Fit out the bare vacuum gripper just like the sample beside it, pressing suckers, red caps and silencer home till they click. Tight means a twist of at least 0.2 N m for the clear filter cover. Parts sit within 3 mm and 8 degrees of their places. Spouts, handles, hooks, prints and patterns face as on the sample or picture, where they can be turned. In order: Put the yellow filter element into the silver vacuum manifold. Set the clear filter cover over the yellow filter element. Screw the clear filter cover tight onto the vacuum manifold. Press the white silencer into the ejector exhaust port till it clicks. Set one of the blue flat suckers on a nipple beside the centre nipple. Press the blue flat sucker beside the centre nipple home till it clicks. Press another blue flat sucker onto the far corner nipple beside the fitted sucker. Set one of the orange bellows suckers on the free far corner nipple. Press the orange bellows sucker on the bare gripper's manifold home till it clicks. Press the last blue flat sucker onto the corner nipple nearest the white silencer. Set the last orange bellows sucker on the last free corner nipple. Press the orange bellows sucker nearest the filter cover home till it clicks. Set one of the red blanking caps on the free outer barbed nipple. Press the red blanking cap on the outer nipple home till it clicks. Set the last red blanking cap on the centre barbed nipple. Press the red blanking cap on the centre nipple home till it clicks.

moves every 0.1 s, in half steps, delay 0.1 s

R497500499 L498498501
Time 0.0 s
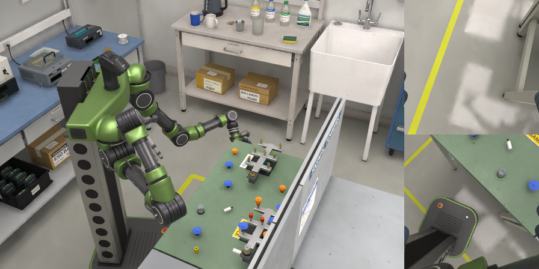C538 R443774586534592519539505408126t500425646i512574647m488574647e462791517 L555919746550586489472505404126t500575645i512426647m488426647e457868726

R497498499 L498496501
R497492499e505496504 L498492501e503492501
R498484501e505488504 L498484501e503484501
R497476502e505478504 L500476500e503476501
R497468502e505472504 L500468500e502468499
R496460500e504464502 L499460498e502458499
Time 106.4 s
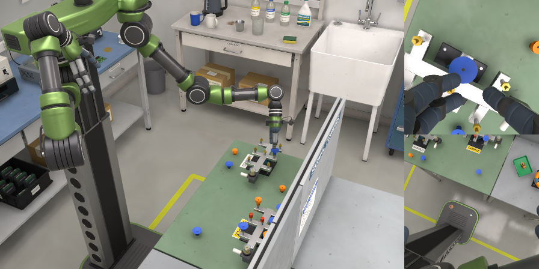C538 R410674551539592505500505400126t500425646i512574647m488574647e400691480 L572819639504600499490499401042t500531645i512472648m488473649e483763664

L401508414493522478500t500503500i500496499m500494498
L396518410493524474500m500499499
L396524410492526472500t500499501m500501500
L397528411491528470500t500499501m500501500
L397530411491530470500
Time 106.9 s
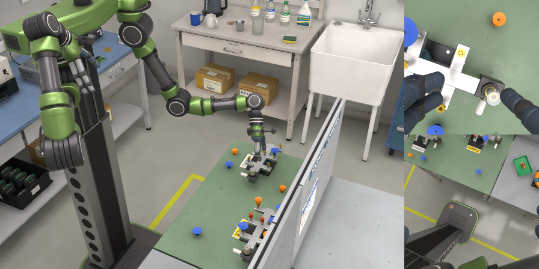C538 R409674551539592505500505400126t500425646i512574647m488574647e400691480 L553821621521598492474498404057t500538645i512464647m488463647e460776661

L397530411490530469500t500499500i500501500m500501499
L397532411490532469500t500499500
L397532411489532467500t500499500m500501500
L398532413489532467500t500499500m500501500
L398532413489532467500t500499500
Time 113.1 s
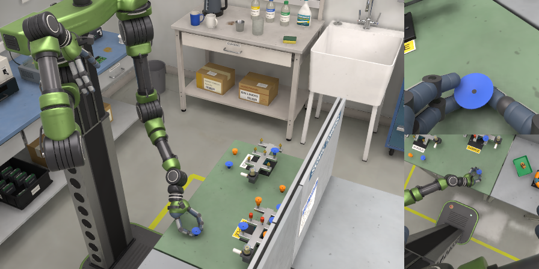C538 R409674551539592505500505400126t500425646i512574647m488574647e401692480 L484858548560555441421526444021t500521646i512480648m488486647e433781659

Lm500506500
Lm500506499
Lt500498499i500502499m500501499
Lt500494498i500505498m500502498
Lt500491497i500507498m500504498
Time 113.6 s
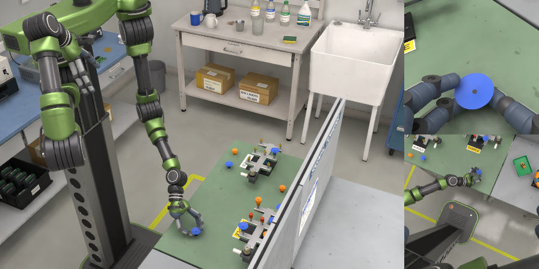C538 R409674551539592505500505400126t500425646i512574647m488574647e401692480 L484858548560555441421526444017t500520646i512480647m488492647e433781659

Lt500491497i500507498m500506497
Li500504499m500507497
Li500504499m500508497
Lt500494498
hold
hold
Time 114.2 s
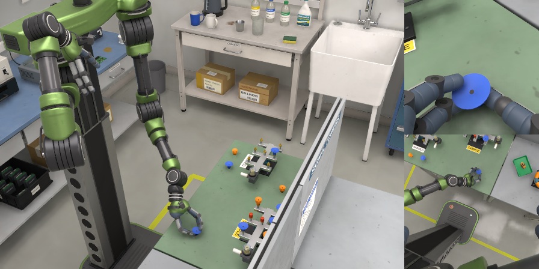C538 R409674551539592505500505400126t500425646i512574647m488574647e401692480 L484858548560555441421526444012t500517645i512484646m488492646e433781659

L500476504
L505452508
L519426523499500498500
L536416541499498498500
L556416566501496497500
L572426585501496497500t500493498
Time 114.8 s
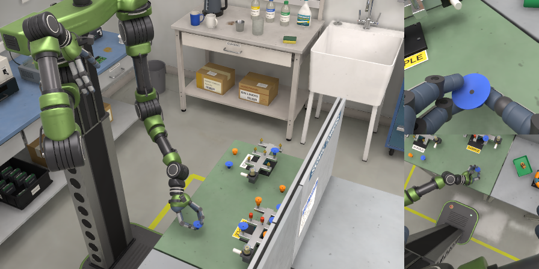C538 R409674551539592505500505400126t500425646i512574647m488574647e401691480 L486848550560554441421526444012t500517645i512484646m488492646e430781665

L584440596500496496500t500492497i500505498m500509496
L591452603500494496500t500491497i500506498m500510496
L592460605501494494500i500507498m500511495
L593466607501494494500t500491497
L594472608501494494500
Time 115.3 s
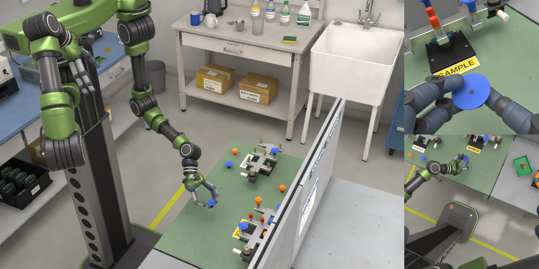C538 R410674551539592505500505400126t500425646i512574647m488574647e401692480 L504835571563553443424528442012t500517645i512484646m488492646e424781673

L594474608500494496500
L594472608501494494500
L594472608501492494500
L594472608
L595474610501492494500
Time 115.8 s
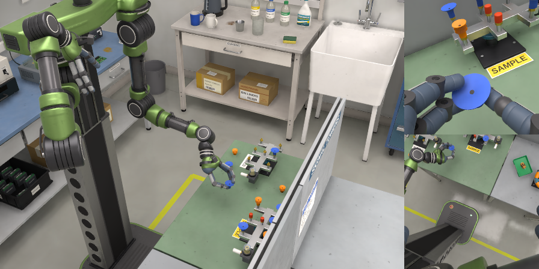C538 R409674551539592505500505400126t500425646i512574647m488574647e400692480 L522830591566551445426530440012t500517645i512484646m488492646e423781672

L595474610
L594474608501492494500
L596472607
L594474608502492496500
L594472608502492496500t500492497i500505498m500509496
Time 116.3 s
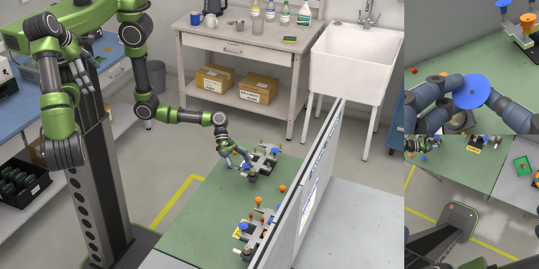C538 R409674551539592505500505400126t500425646i512574647m488574647e400692480 L543825615570549449430533437012t500517645i512484646m488492646e433781668

L594474608502492496500t500494498i500504498
L594472608501494494500t500492498i500505498
L594474608502494496500t500494499i500503499m500508497
L595476610502494496500t500494498
L595480610501494497500
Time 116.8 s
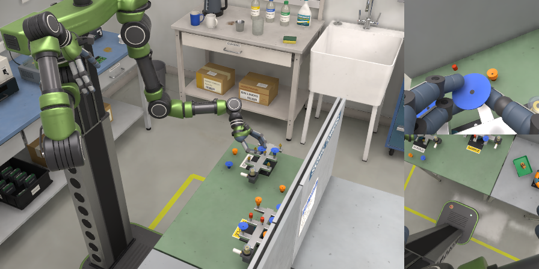C538 R410674551539592505500505400126t500425646i512574647m488574647e400692480 L561820634573548452434536434012t500517645i512484646m488493646e445780669

L594490608501494497500
L589504604501496497500
L576524591501496497500
L561540575501496497500
L541550550t500493497i500505498m500509496
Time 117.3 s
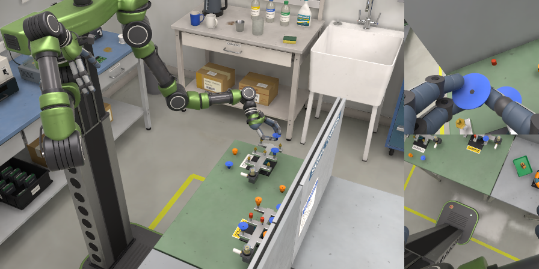C538 R410674551539592505500505400126t500425646i512574647m488574647e400692480 L581820657576546454437537432012t500517645i512484646m488492646e468772678

L524550530t500491497m500510496
L509536514502498499500t500490497i500506498m500511495
L502520506t500492498i500505499m500509496
L498506501t500494498i500503499m500508496
hold
